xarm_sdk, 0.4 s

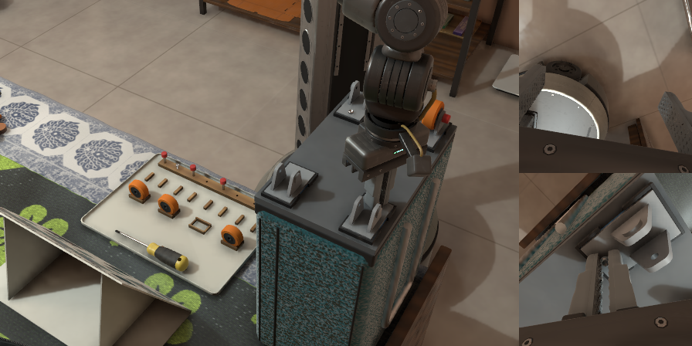R 621 -258 905, 1 0 -100, 25 -97 1, 8. L 131 525 673, 0 -1 -100, 100 4 0, 110. Base. Camera 1199 -599 1560, -70 20 -68, 27 96 0
right.set_servo_cartesian([621.2, -258.1, 904.6, 179.6, -0.5, 14.3])
right.set_gripper_position(61)
left.set_servo_cartesian([130.8, 525.3, 673.2, -179.8, 0.3, 92.5])
left.set_gripper_position(850)
base.move(0.0, 0.0, 0.0)

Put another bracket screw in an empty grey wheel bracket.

right.set_servo_cartesian([619.3, -257.6, 904.4, 179.7, -0.7, -36.3])
right.set_gripper_position(0)
left.set_servo_cartesian([130.7, 525.1, 673.5, -179.8, 0.3, 92.5])
base.move(-0.1, 0.0, 0.0)
